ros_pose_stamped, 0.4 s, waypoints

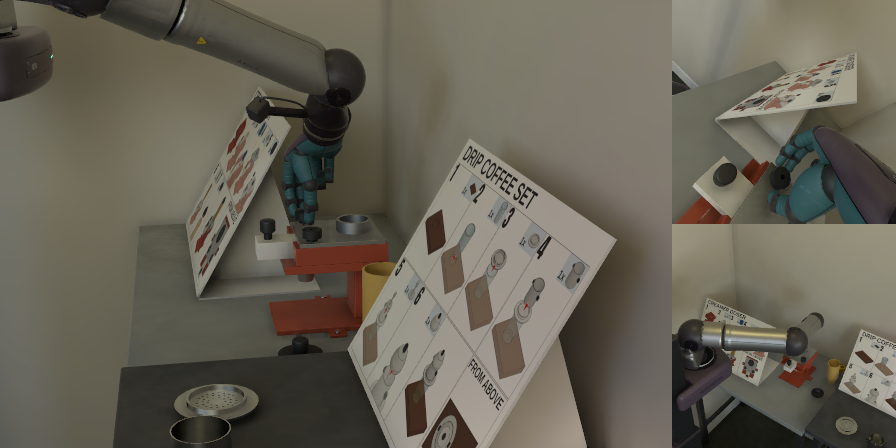R 531 -65 111, 1 -1 -100, -27 96 -1, 30, tips 15 24 124, 23 69 125, 6 69 125, -10 41 65, -22 39 58. Base. Camera 475 -1520 509, 7 96 -28, 100 -7 -1
pose: {position: {x: 0.5307, y: -0.0653, z: 0.1113}, orientation: {x: -0.136, y: 0.991, z: -0.006, w: 0.006}}
gripper: {position: 0.0301}
thumb: {thumb_x: 0.0149, thumb_y: 0.0241, thumb_z: 0.1239}
index: {index_x: 0.0234, index_y: 0.0693, index_z: 0.1250}
middle: {middle_x: 0.0058, middle_y: 0.0690, middle_z: 0.1250}
ring: {ring_x: -0.0098, ring_y: 0.0408, ring_z: 0.0647}
little: {little_x: -0.0219, little_y: 0.0394, little_z: 0.0582}
base: {forward: 0.0000, left: 0.0000, turn_left: 0.000}

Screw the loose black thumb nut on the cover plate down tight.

pose: {position: {x: 0.5306, y: -0.0626, z: 0.1124}, orientation: {x: -0.479, y: 0.878, z: 0.001, w: 0.001}}
gripper: {position: 0.0302}
thumb: {thumb_x: 0.0148, thumb_y: 0.0240, thumb_z: 0.1238}
middle: {middle_x: 0.0058, middle_y: 0.0688, middle_z: 0.1250}
ring: {ring_x: -0.0098, ring_y: 0.0398, ring_z: 0.0659}
little: {little_x: -0.0217, little_y: 0.0395, little_z: 0.0588}
base: {forward: -0.0001, left: 0.0001, turn_left: 0.001}
